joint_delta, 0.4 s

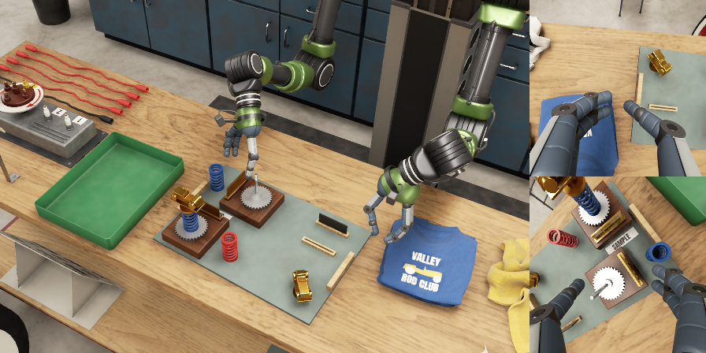R joints 5 11 116 36 -86 121, 616 -195 147, 34 -1 -94, -49 -86 -17, 93, tips 0 -56 146, 12 55 147, -12 55 147. L joints 8 20 109 45 -103 96, 646 216 175, 42 0 -91, 5 -100 2, 16, tips 0 17 146, 12 -16 147, -12 -16 147. Torso joints 643. Base. Camera 1514 502 1232, -58 -40 -71, -56 83 -1

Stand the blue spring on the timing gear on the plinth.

R593521466572365259501t500500500i500500500m500500500 L500500501500500500499t500500500i500500500m500500500 B500500500
